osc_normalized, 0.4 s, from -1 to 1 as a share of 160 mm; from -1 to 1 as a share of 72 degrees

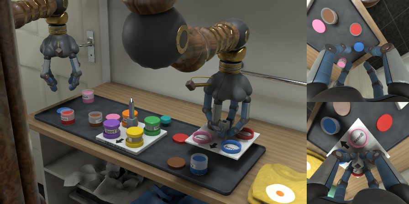R 577 -247 83, 1 0 -100, 100 -9 1, 17, tips 0 -19 177, 19 0 177, 0 18 177, -18 0 177. L 540 347 122, 0 0 -100, -100 2 0, 62, tips 0 41 179, 41 0 179, 0 -41 178, -41 0 178. Base. Camera -342 -539 571, 80 46 -39, 50 -86 1

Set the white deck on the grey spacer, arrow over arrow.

[-0.093, 0.393, 0.380, 0.000, 0.001, 0.003, 0.97, 0.000, 0.000, 0.000, 0.000, 0.000, 0.000, 0.000, 0.000, 0.000, 0.000, 0.000, 0.000, 0.000, 0.000, 0.000, 0.000, 0.000, 0.000, 0.36, 0.000, 0.000, 0.000, 0.000, 0.000, 0.000, 0.000, 0.000, 0.000, 0.000, 0.000, 0.000, 0.000, 0.000, 0.000]
